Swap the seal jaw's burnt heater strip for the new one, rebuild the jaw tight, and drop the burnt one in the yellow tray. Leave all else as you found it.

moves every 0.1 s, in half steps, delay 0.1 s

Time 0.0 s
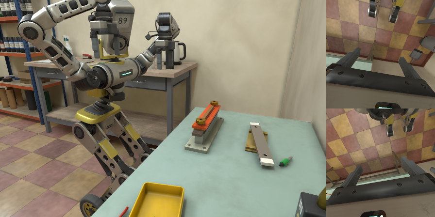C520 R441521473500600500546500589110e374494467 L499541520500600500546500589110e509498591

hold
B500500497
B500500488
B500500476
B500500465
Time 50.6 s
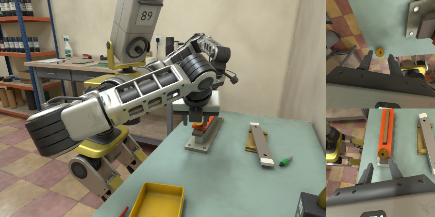C520 R518560393510578562599500484044e446540342 L543573479482596521425500434044e543513538

R504494509520532494500 L494504509505522503500
R505492507520532492500 L497502505504512501500
R503492507518532492500 L498500502500506500500
R503494507516526493500
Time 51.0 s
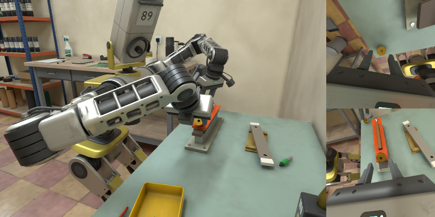C520 R519559395532565569591500458044e436545341 L542574480484595527414500449044e544514537

R503496505512518494500
R502498502507510495500
hold
hold
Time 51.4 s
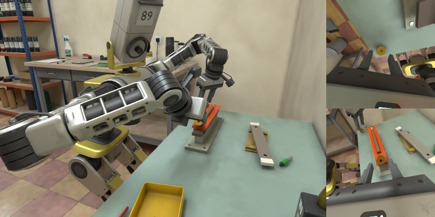C520 R520558396543559569585500447044e429547342 L541574480484595527414500449044e544514537

hold
hold
R503504505 L500506502
R506510510500500502500 L497514503
R513518517 L496526507e499504504
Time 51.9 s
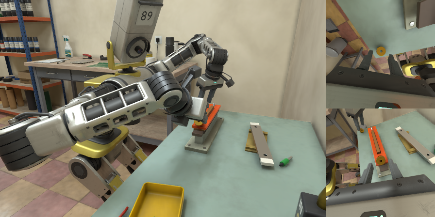C520 R520558396543559569585500447044e429547342 L541575481484595527414500449044e544514537

R515520524 L494534509
R513518523 L494530507
R509514516500498500500 L497522505
R505508507
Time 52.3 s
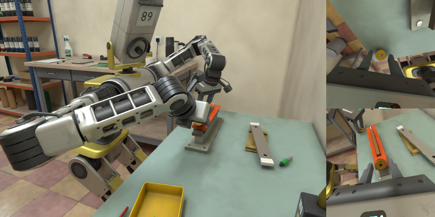C520 R523562401542559569585500448044e433547342 L540581482484595527414500449044e544516538

hold
L500500500
R500500500500500500460 L500500500500500500460
R500500500500500500460 L500500500500500500460
R500500500500500500468 L500500500500500500460
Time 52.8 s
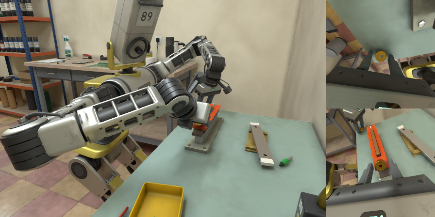C520 R523563401542559569586500448032e434547341 L540582482484595527414500449044e544516538

hold
hold
L500500500500500500461
hold
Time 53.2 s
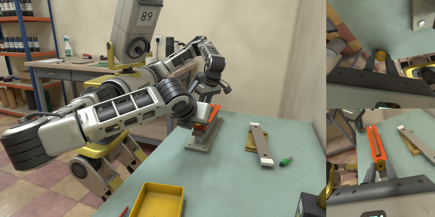C520 R523563401542559569586500448027e434547341 L540582482484595527414500449027e544516538

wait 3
R500496500498500500500 L500496500
R500492498496500501500 L500492498497500497500
R496486491488502506500 L506486493489500493500
R491484484481500512500e518478500 L511484486480500487500
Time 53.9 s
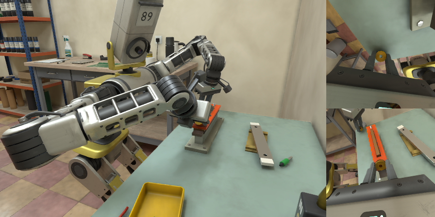C520 R523562401541561568585500448027e434547341 L540581482485596525414500449027e544516539

R488486473474500517500e520472500 L520486476473500484500
R485494466469500520500 L525492471469500481500
R482498461467500521500 L528496467467500480500
R482500461465500521500 L528498467466500480500
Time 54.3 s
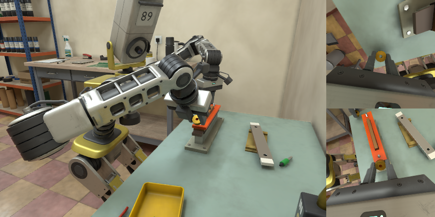C520 R520560395532578554585500448027e438542341 L545578477497600505414500449027e542516545

R482500461465500519500 L528500467466500480500
R482502463467500519500 L527500469466500480500
R485514468467500521500 L522498474466500480500
R489528477467500521500 L516498483466500480500
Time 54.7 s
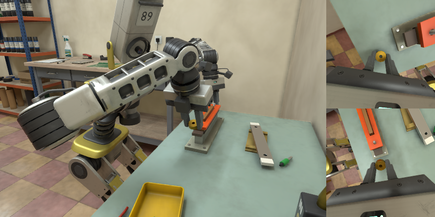C520 R516560387520593532585500448027e444537342 L551578470512597480414500449027e541519552

R495554487467500521500 L508500492471500483500
R497574493467500519500e536486506 L503502497478500487500
R498578498472500516500 L500512498489500493500
R498568500479500514500 L500522500
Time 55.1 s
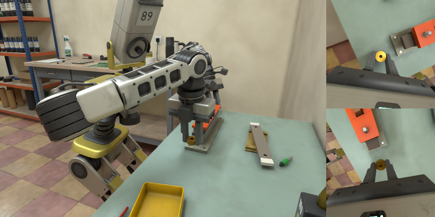C520 R515573384505600508585500448027e451534343 L552579468523590462414500449027e538525561

R500550500486500507500 L500520500500500500500e502504500
R500528500493500503500 L500512500e500500502
R498512500 Le500500502
R500506500500500500515 L500502500500500500515
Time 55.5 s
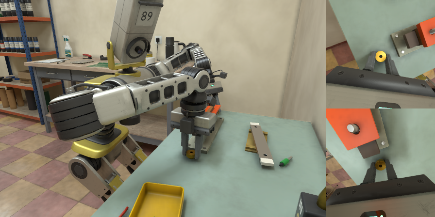C520 R515582384500600499585500448027e456534344 L552582468523589461414500449027e538526561

hold
hold
R500500500
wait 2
R500486500502500500500 L500486502503496503500
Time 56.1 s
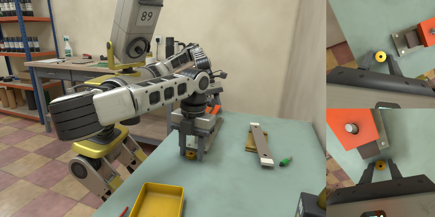C520 R515582384500600499585500448042e456534344 L552582468523589461414500449042e538526561

R500468500 L500468502509494506500
R500440500 L500440500516490510500
R500418500500498500503 L500420500522484513500e498440454
R498408500500496500500 L498408498525482518500e496434444
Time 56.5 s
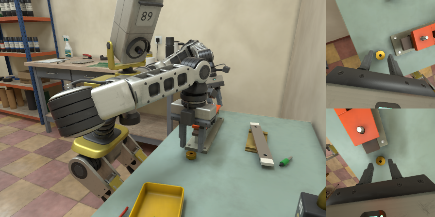C520 R515576384500600500585500448042e456532344 L552576468521592468416500445042e538522558

R498412498500494500505 L497410495526480520500e496440436
R497432495500488500500 L492432482524476520500e500450426
R497458493500486500500 L485458466520472519496e501458420
R497480493500488500500 L478482450516468518500e503466415
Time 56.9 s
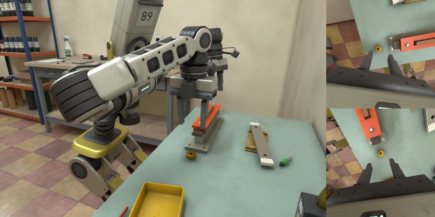C520 R515557383500600500589500454050e457526346 L551557466509599490428500431042e537509545

R498494498500492500500 L475494439513466515500
L471500426508464510500
R500502500500500500503 L468502413505462505494
L464502404502462502500
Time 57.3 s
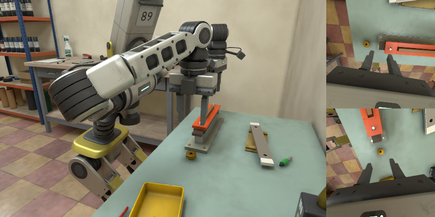C520 R514555383500600500591500458051e457525347 L545555452501600500448500415032e537503526

R500500500 L462500403500462502500
L468500415498466500500
L474500433498472500500
L484500462498470500500
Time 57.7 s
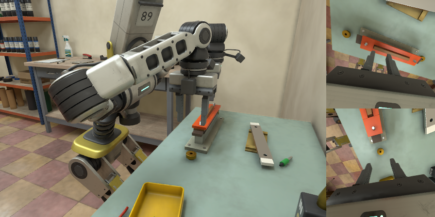C520 R514555383500600500591500457053e457525347 L538555433500600501472501404032e534500506

L493500484500460500497e481486485
L499500496500432500500
L500500500500404500500
L502500500500390500500
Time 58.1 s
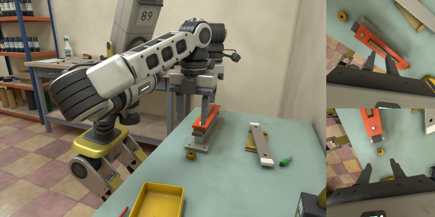C520 R514555383500600500590500457053e457525347 L536555429500600500512500401029e529498501

L502500500500388500500
L500500500500398500500
L500500502500412500500
L500506500500438500500
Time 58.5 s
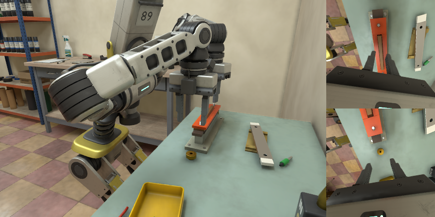C520 R514555383500600500590500457053e457525347 L536555429500600500578500438029e523493499

L500514500500466500500e483492494
L500522500500486500500e491496496
L500522500e500500498
L500514500e504502499
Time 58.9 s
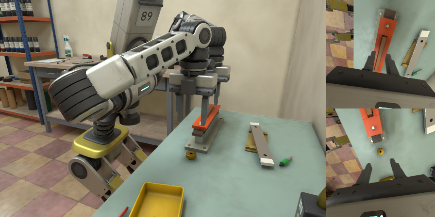C520 R514555383500600500590500457053e457525347 L536559429500600500591500458029e520491498

Le502502500
hold
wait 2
L500508500
L500518500
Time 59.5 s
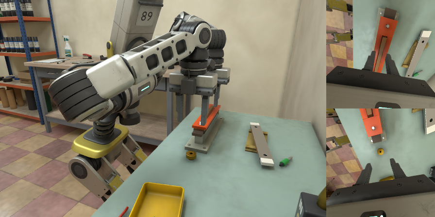C520 R514555383500600500590500457053e457525347 L536560429500600500591500458029e520492498

L500526500
L500526500
L500518500
hold
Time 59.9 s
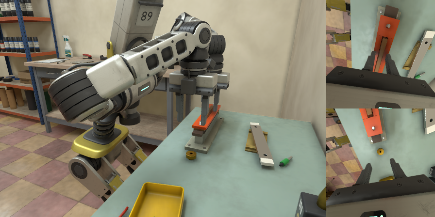C520 R514555383500600500590500457053e457525347 L536564429500600500591500457029e521493498

hold
L500500500500500500471
hold
hold
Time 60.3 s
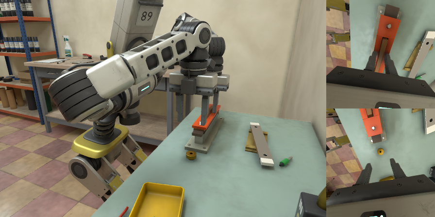C520 R514555383500600500590500457053e457525347 L536565429500600500591500457011e521493497

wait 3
L500494500
L500488500
L500476500
L500468500
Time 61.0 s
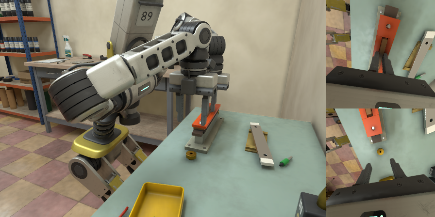C520 R514555383500600500590500457053e457525347 L536564429500600500590500457011e521493497

L500462500
R502500502 L502460500
R507500514 L508460510
R514498530 L518462522
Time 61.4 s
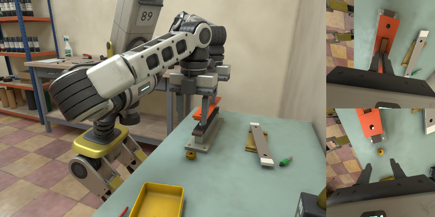C520 R515555383500600500590500457053e457525347 L537556429500600500591500457011e520491498

R526498557e540472521 L535468547
R537500580e558464533 L553474567
R545500594e570462544 L562484581e527506570
R546500598 L565494584e536516576
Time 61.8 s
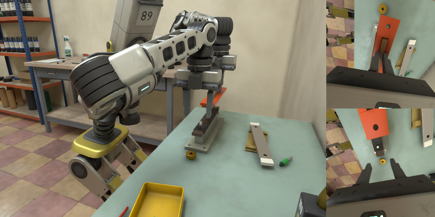C520 R521555397500600500591500458053e466520351 L545550440500600500590500457011e522490507

R548500599500500500500 L567498585e535520573
R546500598 L567498585e535528573
R543500594 L564500582e528528566
R539502584 L557500574
